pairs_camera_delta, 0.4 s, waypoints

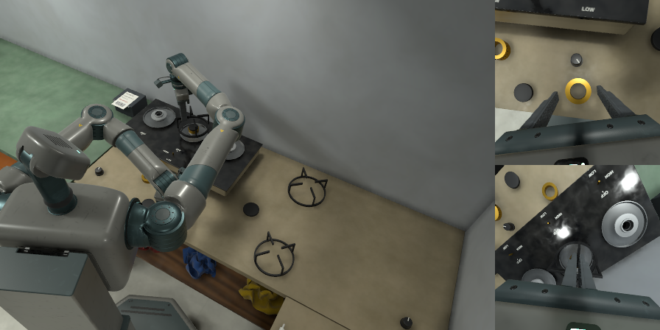R -272 -205 1587, -4 67 74, -27 -72 63, 5. L -256 183 1442, 2 47 88, 97 21 -13, 96. Base. Camera 2116, 4 -66 -75

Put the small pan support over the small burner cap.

R: position x=-1 y=+28 z=+32 rotation rx=+0.3 ry=+0.5 rz=+0.3 grip=-5 | L: position x=+0 y=+0 z=+0 | base forward=+0 left=+0 turn_left=+0.0
